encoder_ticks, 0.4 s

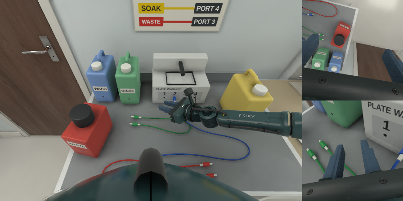R joints 61 42 -101 95 -37 -11 -75, 529 -58 79, 60 69 -41, 76 -65 1, 29. L joints 23 147 22 98 -21 115 -155, 206 286 616, 0 0 -100, 0 100 0, 110. Torso joints 504. Base. Head 0 48. Camera 108 0 580, 67 0 -74, 0 -100 0
2742,2529,903,3124,1627,1927,1199,29,2307,3718,2295,3167,1809,3359,288,110,504,0,0,2048,2047,2594

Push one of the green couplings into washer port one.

2755,2464,934,3038,1579,2142,1170,29,2307,3718,2295,3167,1809,3359,288,110,504,0,0,2048,2048,2594
